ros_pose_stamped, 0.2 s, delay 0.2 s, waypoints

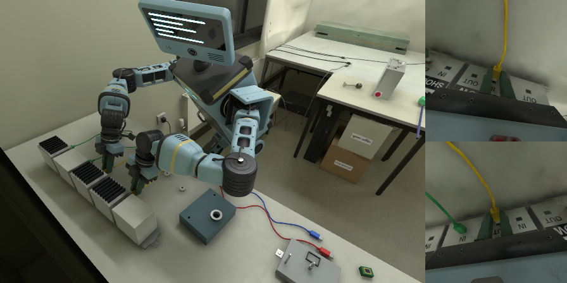R 599 88 60, 32 18 -93, -39 92 4, 16. L 533 245 63, 37 3 -93, -38 92 -12, 16. Base. Camera 614 816 729, -45 -64 -62, -85 52 7
right_pose: {position: {x: 0.5994, y: 0.0880, z: 0.0601}, orientation: {x: -0.193, y: 0.964, z: 0.056, w: 0.177}}
right_gripper: {position: 0.0159}
left_pose: {position: {x: 0.5329, y: 0.2449, z: 0.0632}, orientation: {x: -0.201, y: 0.961, z: -0.022, w: 0.188}}
left_gripper: {position: 0.0162}
base: {forward: 0.0000, left: 0.0000, turn_left: 0.000}

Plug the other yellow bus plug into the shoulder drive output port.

right_pose: {position: {x: 0.6158, y: 0.0956, z: 0.0601}, orientation: {x: -0.193, y: 0.963, z: 0.057, w: 0.178}}
right_gripper: {position: 0.0000}
left_pose: {position: {x: 0.5493, y: 0.2524, z: 0.0632}, orientation: {x: -0.207, y: 0.959, z: -0.028, w: 0.190}}
left_gripper: {position: 0.0001}
base: {forward: -0.0001, left: 0.0000, turn_left: 0.000}
